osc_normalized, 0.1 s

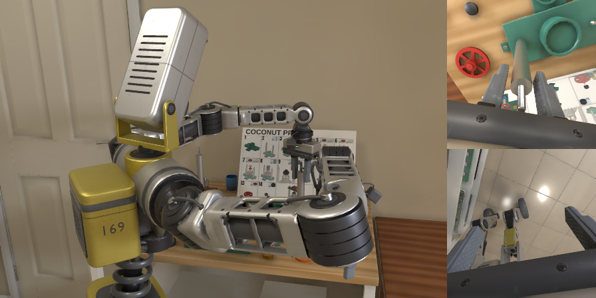R 330 -270 214, 0 0 -100, -7 -100 0, 110. L 592 207 185, 0 0 -100, -34 94 0, 34. Base. Camera -223 -931 720, 41 86 -30, 90 -44 -3

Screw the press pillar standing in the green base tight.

[0.000, 0.000, 0.000, 0.000, 0.000, 0.000, -1.00, 0.000, 0.000, 0.000, 0.000, 0.000, 0.312, 0.38, 0.000, 0.000, 0.000]
